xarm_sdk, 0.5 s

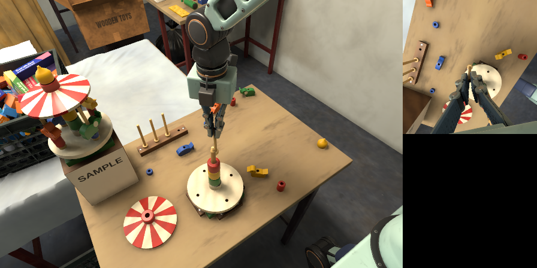R 480 96 172, 1 0 -100, -76 -65 0, 6. Base. Camera 105 330 656, 59 -31 -75, -53 -85 -7
arm.set_servo_cartesian([480.5, 95.9, 171.8, -179.7, -0.3, -49.7])
arm.set_gripper_position(39)
base.move(0.0, 0.0, 0.0)

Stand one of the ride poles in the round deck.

arm.set_servo_cartesian([372.3, 122.0, 165.9, -180.2, 0.0, -49.7])
arm.set_gripper_position(1)
